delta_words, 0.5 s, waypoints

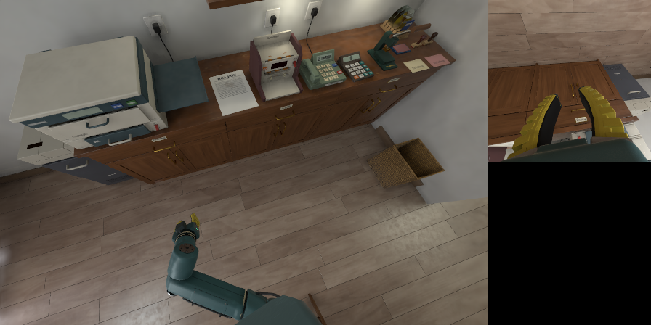R -235 723 20, -28 84 47, -86 0 -51, 36. Base. Camera 1493, 0 93 36, 100 0 0

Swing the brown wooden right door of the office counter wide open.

R left 1 near 1 tipaway 0 close 1 B633474516
